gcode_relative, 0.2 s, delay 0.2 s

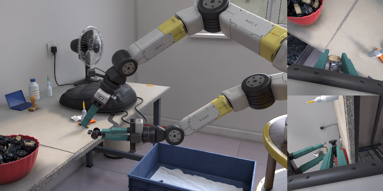R 559 628 52, 37 93 0, 0 1 -100, 12. L 569 693 113, 24 50 -83, 90 -44 0, 39. Camera -427 851 507, 89 -34 -29, -36 -93 0

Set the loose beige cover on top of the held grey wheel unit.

T1 G91 G1 X0.1 Y-0.1 Z0.0 A0.0 B0.0 C0.0 S9.0
T2 G91 G1 X1.0 Y-6.4 Z-3.2 A0.1 B0.0 C0.3 S35.2
